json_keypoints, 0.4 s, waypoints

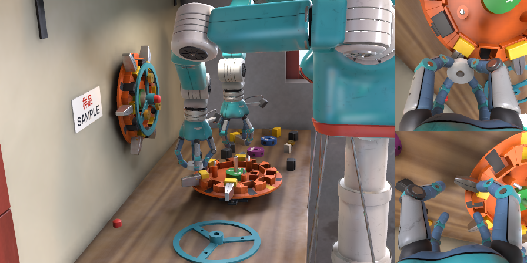R 359 -221 114, -3 -4 -100, 45 89 -5, 67, tips 0 -41 123, 40 0 123, 0 40 123, -40 0 123. L 433 -12 113, 6 -4 -100, -95 -32 -4, 34, tips 0 22 123, 24 0 123, 0 -26 123, -24 0 123. Base. Camera 98 1233 592, 24 -93 -29, -97 -24 -5
{"right": {"points": [362.5, -216.9, 233.4, 339.8, -260.4, 115.5, 378.9, -182.3, 111.6], "thumb": [0.0, -40.6, 123.1], "index": [40.3, 0.0, 122.8], "middle": [0.0, 40.2, 123.2], "ring": [-40.4, 0.0, 123.2]}, "left": {"points": [425.5, -6.8, 232.5, 406.9, -20.4, 111.6, 458.3, -2.8, 114.0], "thumb": [0.0, 22.2, 123.0], "index": [23.6, 0.0, 123.2], "middle": [0.0, -25.6, 123.0], "ring": [-24.3, 0.0, 122.5]}, "base": [0.0, 0.0, 0.000]}

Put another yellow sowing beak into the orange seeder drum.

{"right": {"points": [385.0, -365.7, 213.2, 373.1, -411.2, 94.4, 393.5, -325.5, 92.2], "thumb": [0.0, -41.2, 123.1], "index": [40.7, 0.0, 122.9], "middle": [0.0, 40.6, 123.3], "ring": [-40.8, 0.0, 123.2]}, "left": {"points": [333.4, -78.9, 252.4, 321.3, -90.6, 131.9, 358.6, -76.2, 133.4], "thumb": [0.0, 9.6, 117.5], "index": [5.8, 0.0, 115.5], "middle": [0.0, -7.4, 115.5], "ring": [-8.4, 0.0, 116.1]}, "base": [0.1, 0.0, 0.000]}
